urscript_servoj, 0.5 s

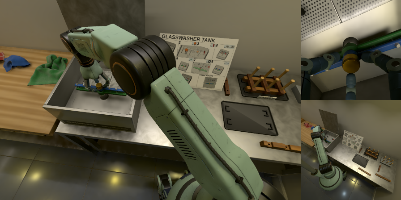R joints -37 49 58 -5 67 -163, 509 392 175, 0 0 -100, -93 -37 0, 42, tips 0 -29 147, 25 15 147, -25 15 146. Torso joints 280. Base. Head -8 58. Camera 41 200 736, 52 -7 -85, -14 -99 0
servoj([-0.6481, 0.8596, 1.0072, -0.0867, 1.1708, -2.8464])
rq_move(179)
set_thumb([0.000, -0.029, 0.147])
set_index([0.025, 0.015, 0.147])
set_middle([-0.025, 0.015, 0.146])
set_torso([0.280])
set_base([0.000, 0.000, 0.0000])
set_head([-0.1402, 1.0121])

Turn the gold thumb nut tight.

servoj([-0.6481, 0.8597, 1.0071, -0.0867, 1.1708, -2.8266])
rq_move(200)
set_thumb([0.000, -0.024, 0.147])
set_index([0.020, 0.012, 0.147])
set_middle([-0.021, 0.012, 0.147])
